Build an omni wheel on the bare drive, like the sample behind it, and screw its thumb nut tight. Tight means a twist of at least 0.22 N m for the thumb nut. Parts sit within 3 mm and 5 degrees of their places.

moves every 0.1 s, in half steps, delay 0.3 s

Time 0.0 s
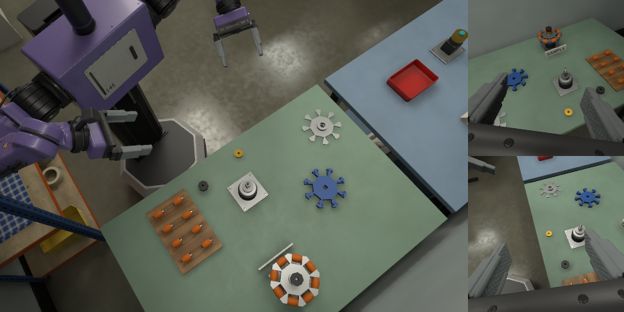C568 R436677336573559533545494411094e320678305 L498690397525544414405528487094e476702519

hold
B500500503
B500500512
B500500525
R502500502 L502500502 B500500537
B500500548
L501500504 B500500557
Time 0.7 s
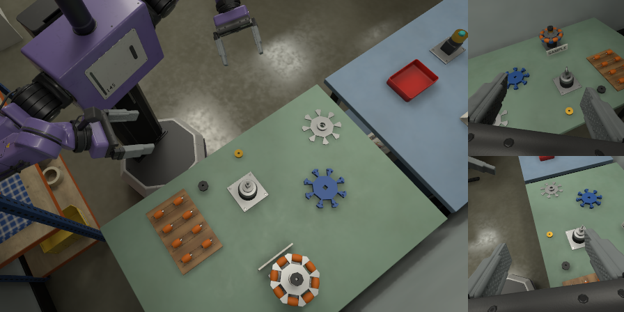C568 R438677337573559535547494412094e322678304 L499690399527544414405528485094e475702520

R502500502 B500500565
B500500571
B500500576
L500500502 B500500578
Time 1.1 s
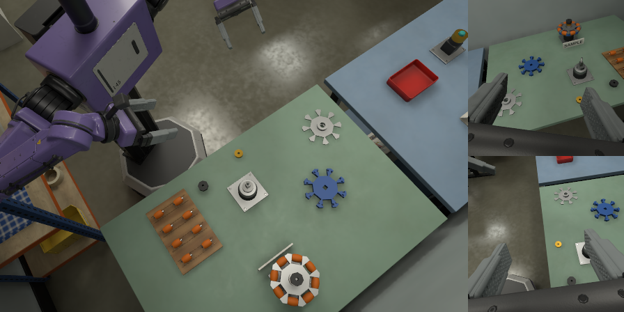C568 R451677347567559545560494420094e339678297 L502690418539544419409528471094e462703532

B500500578
B500500576
B500500572
B500500567
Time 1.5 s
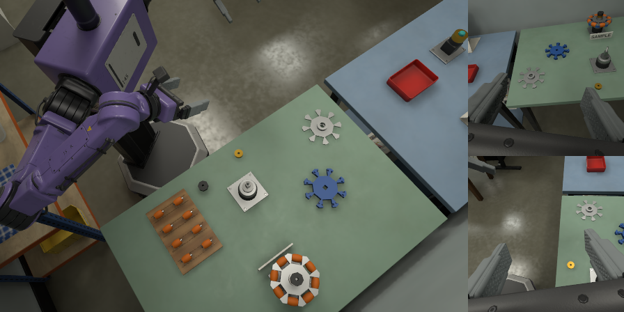C568 R467677366555559559576495435094e368677292 L500690446556544430417528451094e436703548

B500500560
B500500551
B500500540
L500500498 B500500528
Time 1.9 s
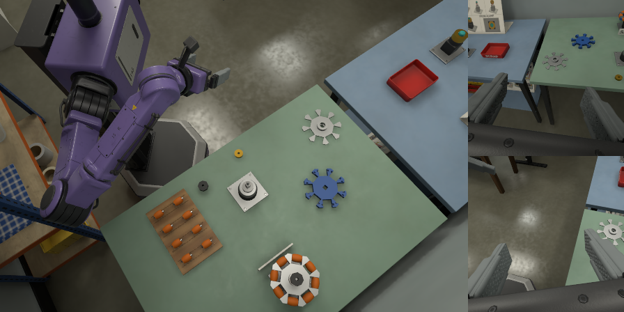C568 R478677386541559569588494453094e398677293 L494690471570544444429528435094e408703558

B500500516
R499500496 L501500494 B503500506
B512500501
B527500499
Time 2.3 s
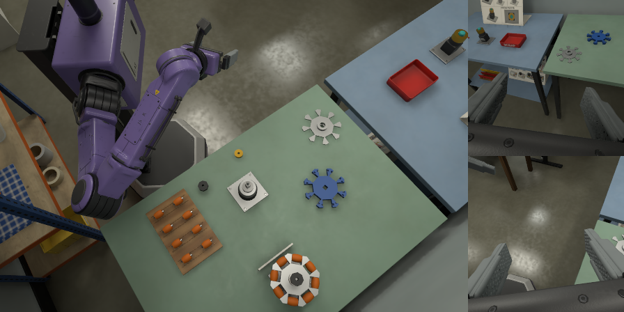C568 R482677397533559573593494463094e414677296 L488690484575544452437528428094e391703560

B542500499
L516506502 B552500500
B555500500
B553500500
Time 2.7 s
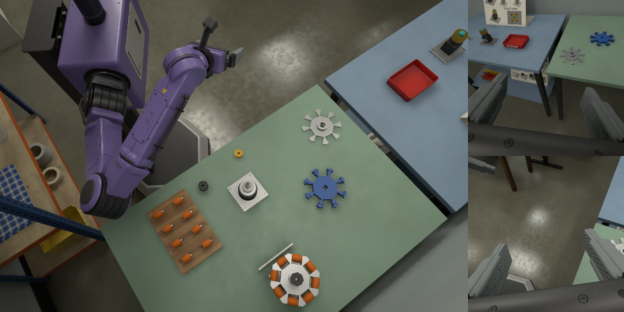C568 R487676397533559574593494463094e421678297 L494689484576544452438529427094e396703561

B544500500
B531500500
B515500500
B504500496
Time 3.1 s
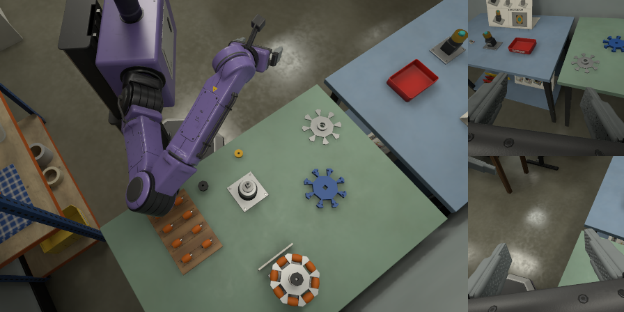C568 R513677398533559574593495463094e443678298 L519690485575545452437528427094e418703562

B499500488
B499500477
R502500496 L502500496 B500500466
B500500456
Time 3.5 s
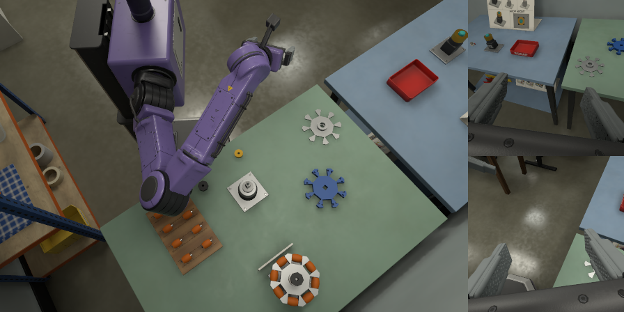C568 R518677398533559573593495463094e451678298 L525690485575544451437528428094e427703562

B500500447
L498498498 B500500440
R494498499 B500500434
B500500428
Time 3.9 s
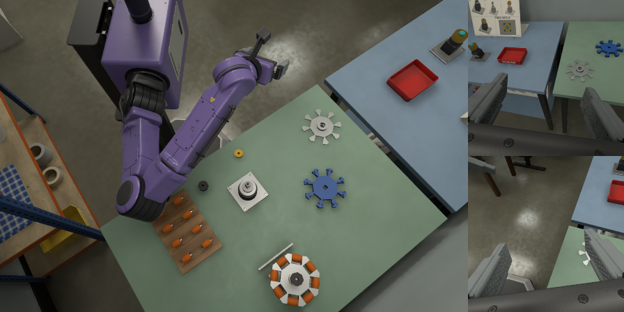C568 R514677387541559569588495453094e439678295 L530690472570545444429528435094e439702560

B500500423
R500500498 B500500420
L500500498 B500500419
B500500419
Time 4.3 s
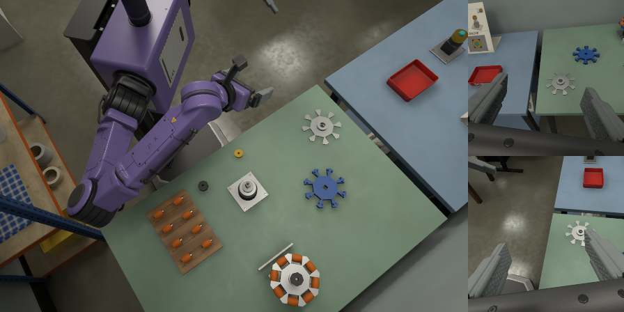C568 R503677367554559560576494436094e413678293 L537690448557544431418528451094e465702553

B500500420
B500500423
B500500427
B500500433
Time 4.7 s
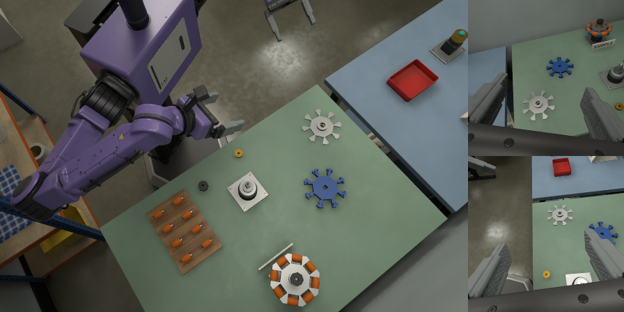C568 R486677348567559545559494419094e380678297 L538690417538544419408528472094e493702537

B500500440
B500500447
L500500502 B500500456
R502500502 B500500465
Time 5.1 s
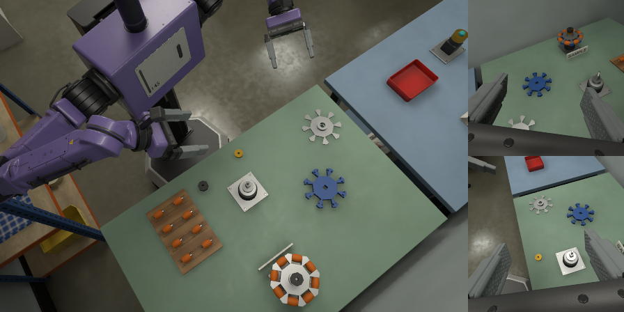C568 R468677334575559530540494409094e353678308 L533690392520544413404528492094e516702517

L501500504 B500500475
B500500486
R504500502
hold
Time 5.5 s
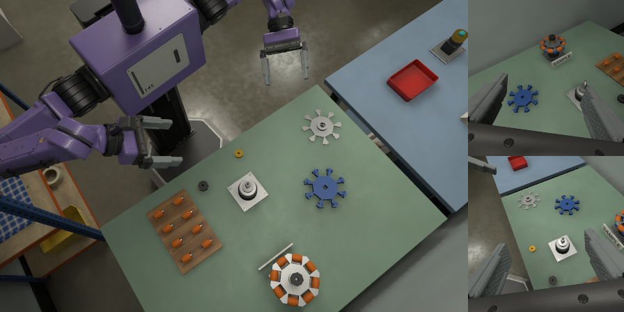C568 R456677328578559520529494404094e337678317 L528690377510544411404528504094e527702503

hold
hold
hold
R492518483501508506500 L512518485503492504500
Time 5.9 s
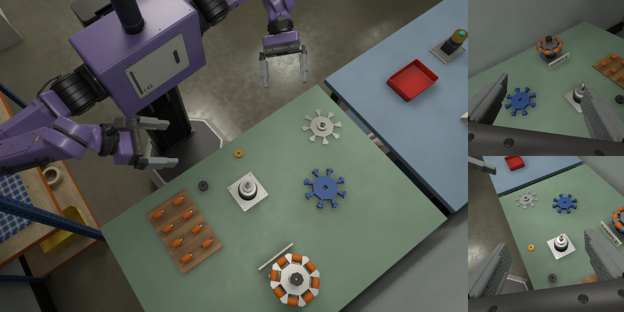C568 R455677328578559519527494404094e334678319 L527690376508544411404528505094e528702500

R484540464502520514500 L528542469507484509500
R474572434505534527500 L549574446512472514500
R465598411505546537500 L565600427516462518500
R457614394506554545500 L575616417519456523500
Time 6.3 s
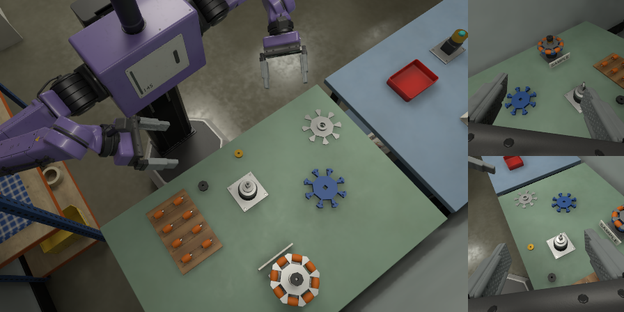C568 R454678327578560518526495403094e334678319 L528691375509545411404527504094e529702500

R451622389506558547500 L579624413521454525500
R451626391506558547500 L579628413521452525500
R452628401505554545500 L579628413521452523500
R461636421504542535500 L577628413519452523500
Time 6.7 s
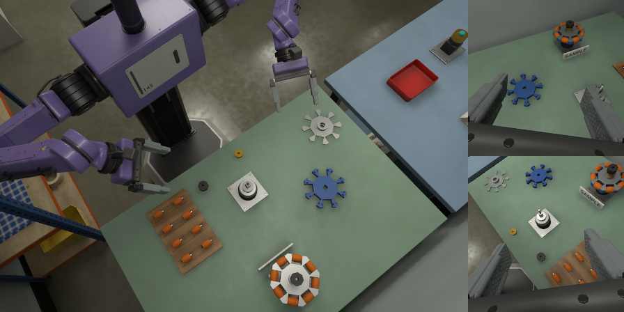C568 R449693314567574502502501400094e333680320 L538706364521554419402517486094e534690493

R473642444501530524500 L577626413519452523500
R484646470500518514500 L575626415519452523500
R492642487 L575626415519452523500
R496618498 L573626416519452523500
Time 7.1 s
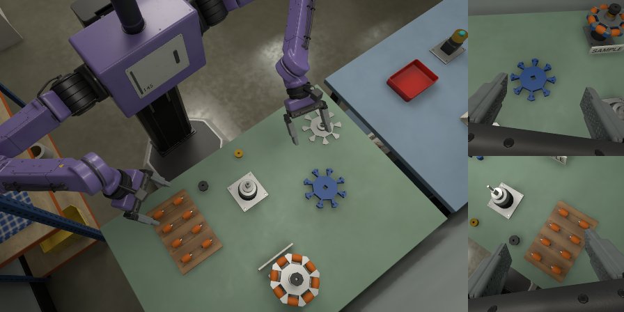C568 R442714299548587489474502403094e334681318 L551726350532567433407507463094e541675472

R498586502 L571628418519454523500
R500550502 L559634431516460518500
L543636445512468516500
L526620467507480509500
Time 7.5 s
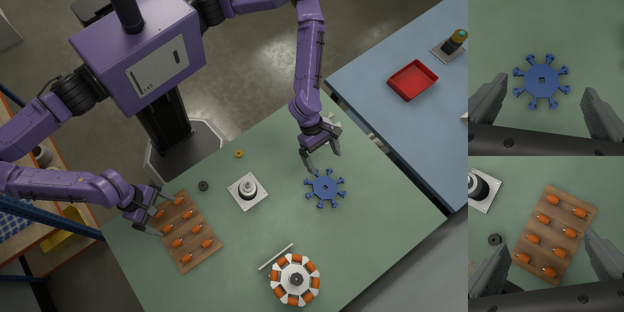C568 R441735296543589486469500405094e334685318 L564747337538578451420502440094e543673446

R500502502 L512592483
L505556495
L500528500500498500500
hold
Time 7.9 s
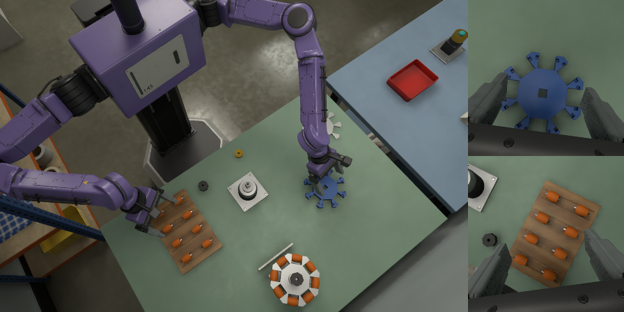C568 R441740296543589486469500405094e334686318 L571767328539585463430500428094e540684425

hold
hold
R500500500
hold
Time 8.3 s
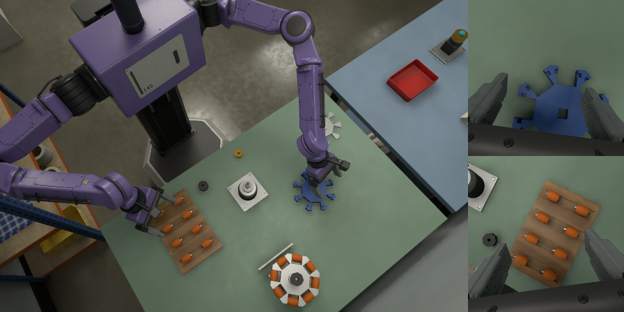C568 R441740296543589486469500405094e334686318 L571772328539585463431500427094e539688422

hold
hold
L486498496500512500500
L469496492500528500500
